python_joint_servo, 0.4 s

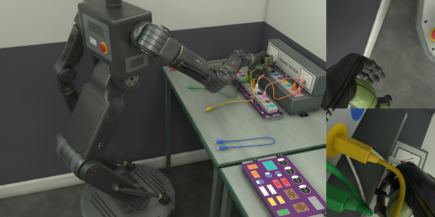R joints 47 22 -50 61 -24 -45 0, 723 -302 900, 51 -79 -33, 84 55 -1, 0, tips 16 37 106, 18 58 110, 6 45 63, -10 43 56, -22 42 51. L joints -34 11 -1 45 9 -29 37, -161 304 439, -69 -32 -65, -40 -58 71, 36, tips 15 -21 124, 21 -72 126, 4 -73 125, -12 -73 122, -27 -75 109. Torso joints 445. Base. Camera -648 -1121 1668, 52 65 -55, 77 -63 -1
right.servo_j([0.828, 0.385, -0.868, 1.065, -0.427, -0.790, 0.006])
right.gripper.move(0.000)
right.move_thumb(0.016, 0.037, 0.106)
right.move_index(0.018, 0.058, 0.110)
right.move_middle(0.006, 0.045, 0.063)
right.move_ring(-0.010, 0.043, 0.056)
right.move_little(-0.022, 0.042, 0.051)
left.servo_j([-0.586, 0.189, -0.023, 0.777, 0.164, -0.510, 0.653])
left.gripper.move(0.036)
left.move_thumb(0.015, -0.021, 0.124)
left.move_index(0.021, -0.072, 0.126)
left.move_middle(0.004, -0.073, 0.125)
left.move_ring(-0.012, -0.073, 0.122)
left.move_little(-0.027, -0.075, 0.109)
torso.move(0.445)
base.move(0.000, 0.000, 0.000)

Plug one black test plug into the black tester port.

right.servo_j([0.836, 0.384, -0.868, 1.067, -0.413, -0.795, -0.010])
right.move_thumb(0.018, 0.041, 0.102)
right.move_index(0.020, 0.052, 0.102)
right.move_middle(0.006, 0.045, 0.069)
right.move_ring(-0.010, 0.042, 0.059)
right.move_little(-0.022, 0.041, 0.055)
left.servo_j([-0.585, 0.189, -0.023, 0.775, 0.165, -0.509, 0.652])
left.gripper.move(0.037)
left.move_thumb(0.015, -0.021, 0.125)
left.move_little(-0.027, -0.076, 0.110)
